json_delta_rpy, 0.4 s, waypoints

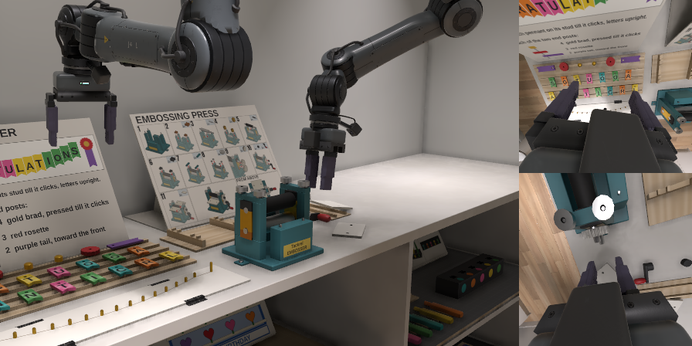R 198 -214 127, -6 19 -98, 100 -6 -7, 36. L 400 246 252, 10 0 -99, -29 -96 -3, 94. Base. Camera -635 790 413, 70 -69 -20, -70 -71 1

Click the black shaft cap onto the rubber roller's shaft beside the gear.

{"right": {"position": {"x": 133.5, "y": -53.6, "z": -36.7}, "rotation": {"roll": -27.7, "pitch": -0.6, "yaw": 0.3}}, "left": {"position": {"x": 0.3, "y": 0.1, "z": 0.2}}, "base": {"forward": 0.0, "left": 0.2, "turn_left": 0.0}}
